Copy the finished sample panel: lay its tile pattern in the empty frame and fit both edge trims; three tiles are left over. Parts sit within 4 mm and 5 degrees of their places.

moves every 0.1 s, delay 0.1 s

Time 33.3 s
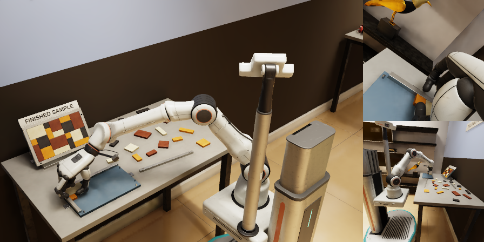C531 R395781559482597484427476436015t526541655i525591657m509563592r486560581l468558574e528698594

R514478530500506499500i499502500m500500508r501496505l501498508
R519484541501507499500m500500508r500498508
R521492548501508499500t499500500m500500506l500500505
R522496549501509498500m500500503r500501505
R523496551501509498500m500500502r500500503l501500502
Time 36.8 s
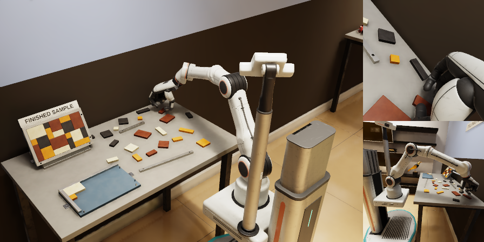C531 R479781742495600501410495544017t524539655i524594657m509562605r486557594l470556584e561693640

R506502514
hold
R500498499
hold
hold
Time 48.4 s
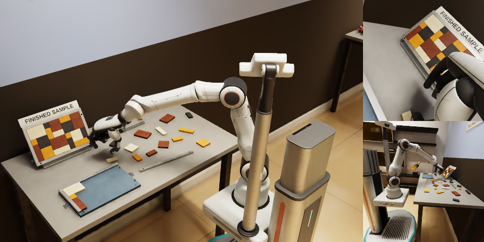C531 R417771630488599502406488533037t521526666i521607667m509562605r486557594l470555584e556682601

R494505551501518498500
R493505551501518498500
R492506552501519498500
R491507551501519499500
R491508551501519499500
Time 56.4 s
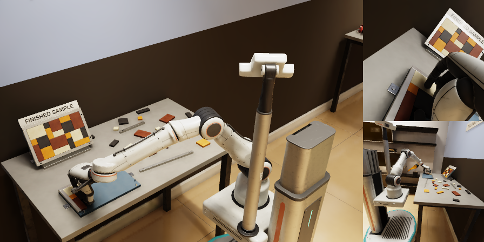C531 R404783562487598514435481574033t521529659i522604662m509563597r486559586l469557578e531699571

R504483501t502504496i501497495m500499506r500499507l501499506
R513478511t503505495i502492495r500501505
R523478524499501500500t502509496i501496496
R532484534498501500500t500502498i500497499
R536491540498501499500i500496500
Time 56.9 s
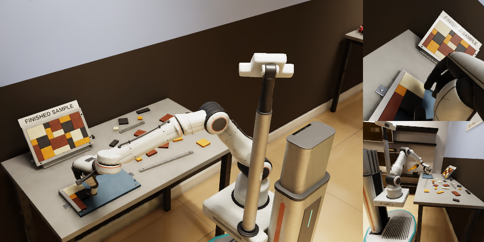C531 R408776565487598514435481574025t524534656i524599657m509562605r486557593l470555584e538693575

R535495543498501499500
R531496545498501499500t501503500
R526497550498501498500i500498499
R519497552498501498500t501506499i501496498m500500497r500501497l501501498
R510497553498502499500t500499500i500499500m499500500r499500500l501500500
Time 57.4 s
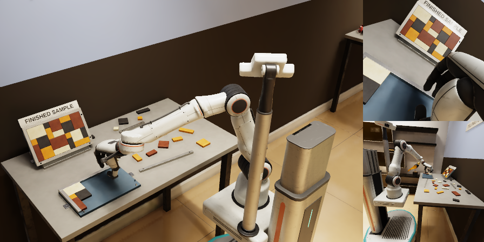C531 R428771590487599509436485575019t524537654i524594657m509562605r486557594l470555584e557681587

R503498555498502500500t500502499i500497499m500500499r500500499l500500499
R497500554499501499500t500500501i500502501m500500502r500500502l500500501
R491500554499501499500r500500501l500500501
R484502551499502500500
R479504550499502501500
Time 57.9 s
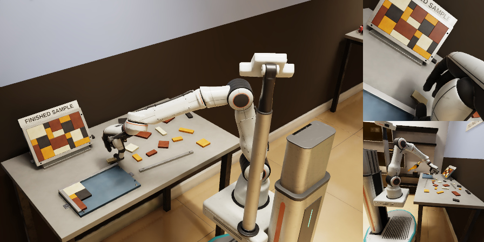C531 R429771619489599505437490577017t524540655i525593656m509562605r486557594l470555584e561680594

R475506548499501501500
R473507547499501501500
R470508546499501501500
R469508543499501501500
R467509543
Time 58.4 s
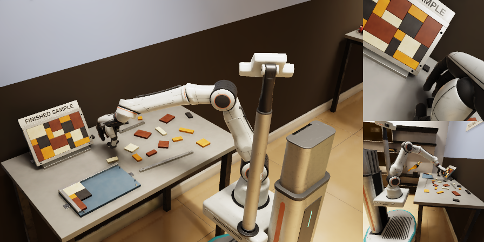C531 R416775646490599501439493579017t524540655i525594657m509562605r486557594l470555585e546687602

R466509541500501501500
R465510540499501501500
R467510537499501502500
R473508530
R481505520
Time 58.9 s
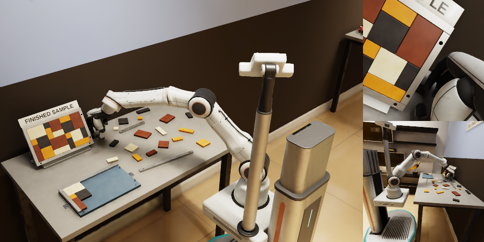C531 R400781667491600498440496580017t524540655i525594657m509562605r486557594l470555585e526703614

R490501511501501502500
hold
hold
R500499498
R500500499
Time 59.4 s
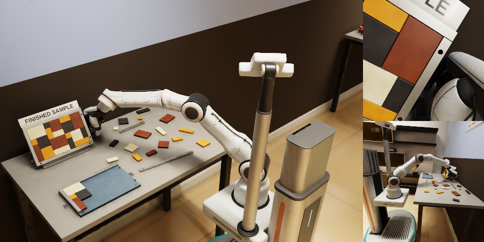C531 R393783676489599498440495580017t524540655i525594657m509562605r486557594l470555585e521709618

R499504498
R498508496
R499510496
R500508499t500503500i500497500
R501505500t500505500i500495500
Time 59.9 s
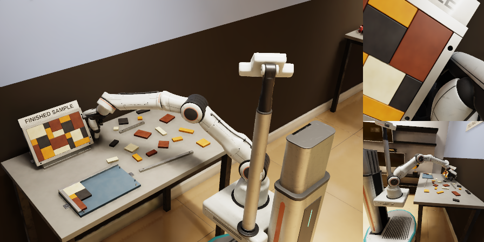C531 R392786674489599499440495580017t524540655i525594657m509562605r486557594l470555585e520710617

R501503500i500495500
Rt500503500i500495500
Ri500495500
Rt500498499i500498499
Rt501502498i501495497m500500497r500500497l501501498
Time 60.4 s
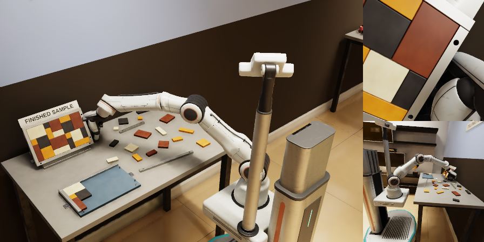C531 R392788674489599499440495580009t524544655i525588657m509562605r486557594l470555585e520710617

Rt501507497i501492496m500499495r500500496l501501496
Rt501509496i501492496r500500496
Rt501511497i502491497m500500495r500500496l501501496
Rm500500495r500500496l501501497
Rm500500496r500501496l501501497
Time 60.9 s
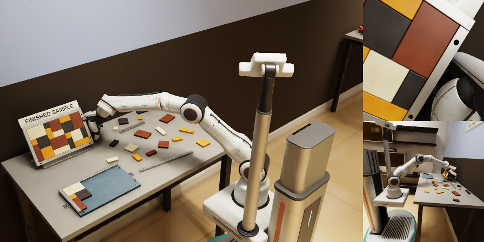C531 R392788674489599499441495580008t524545654i526586656m509562598r486557588l470557579e520710617

Rt501510496m500500496r500501496l500501497
Rm500500496r500501496l500501497
Rm500500496r500501496l500501497
Rm500501497r500501497l500501497
hold
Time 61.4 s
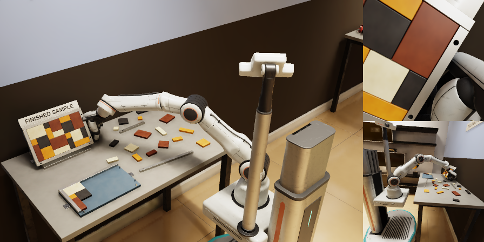C531 R392788674489599499441495580007t524545654i526586656m509562592r486558582l469559574e520710617

R502499500m500502498r499502498
hold
R502498500
hold
hold
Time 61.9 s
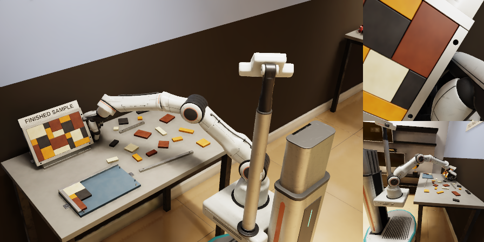C531 R392788674489599499441495580008t524545654i526586656m509564589r486560580l469559573e520710617

R502494500
R504488500
R511479499500499500500
R520473495501497500500
R530477483502494499500
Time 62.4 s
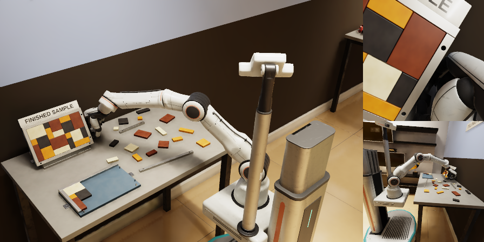C531 R395782674489599499440494580008t524545654i526586656m509564589r486560580l469559573e522707617

R537485470502491499500
R538491462502488499500
R536492460502486499500
R527494461502485499500
R518495462502483499500
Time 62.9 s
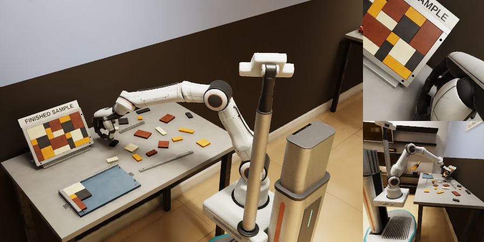C531 R413775656489599502424490565008t524545654i526586656m509564589r486560580l469559573e543689608

R508496465501482500500
R502497466500482500500
R499498468500482501500
R498498469500482501500
R497498468500481501500
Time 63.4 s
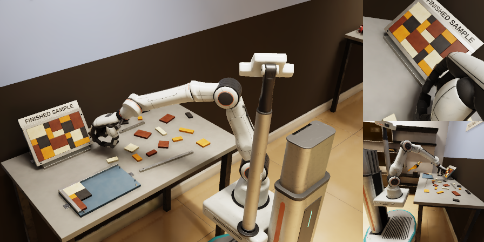C531 R414773637487599502408487536008t524545654i526586656m509564589r486560580l469559573e552684603

R497498468500481502500
R497499468499482502500
R497499469499482502500t503510496r500501499
R497499469499481502500
R497499469499481502500
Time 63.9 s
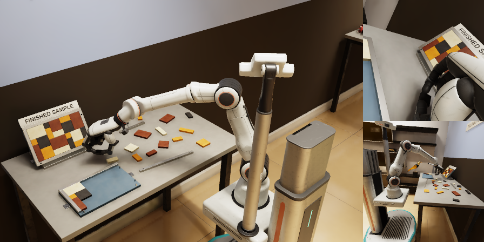C531 R412773620484599499401484502008t525545654i526586656m509564589r486561580l469559573e552684602

R497500469498482503500
R497502469498482503500
R497502468499481502500
R496502469498482502500
R496504470498482502500
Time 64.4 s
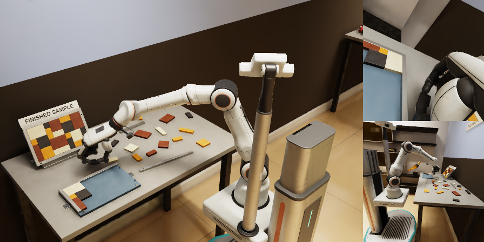C531 R409774602482598494407481468008t526545655i526586656m509564589r486561579l469559573e548685602

R496504469498482502500
R497504469498482502500
R497504471498482502500
R497504477498486502500
R498503483498490501500
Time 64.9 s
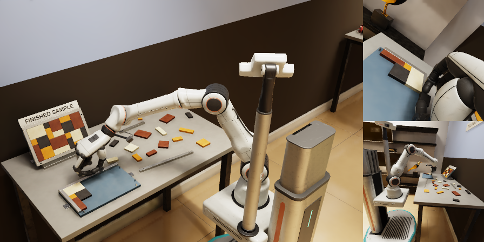C531 R407777586482597487423477440008t526545655i526586656m509564589r486561579l469559573e540690602

R500501491
R500499497499498500500
hold
R501499500499500500500
hold
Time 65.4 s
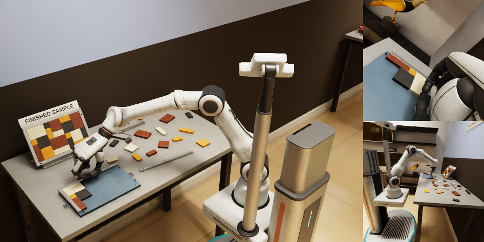C531 R406777583482597484428476435008t526545655i526586656m509564589r486561579l469559573e536692602

R501500500
R499505498500501501500
R497511496
R498512496500501500500
R499509500
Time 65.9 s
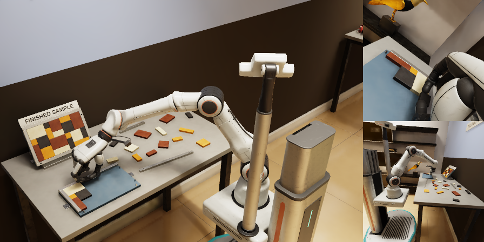C531 R405781581482597484427476436008t526545655i526586656m509564589r486561579l469559573e535693602

R499504502
R498501504t501508497i501493497
R499499503t500503499i500497499
R500499502t500499500i500501500
Rt500499500i500501500
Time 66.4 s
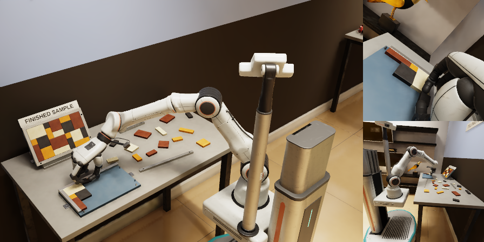C531 R404783582482597484427476436009t526544655i526586657m509564589r486561579l469559573e533694602

R500498501t500498500i500502500
Rt500498500i500502500
R501498499t500497500i500504500m500499502r500499501l500499501
R500499498t499499500i499503500m500499508r500500505l501497504
R498499497m500499508r500498505l501497508
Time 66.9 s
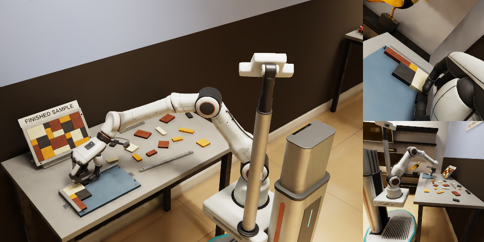C531 R403783583482597484427476436014t526542655i526590657m509564590r486560580l469559573e533694602

R497499496m500500509r500498509l500500506
R498498496m500499508l500500503
Rr500499506l501500502
R501499500l501500502
Rl501500502
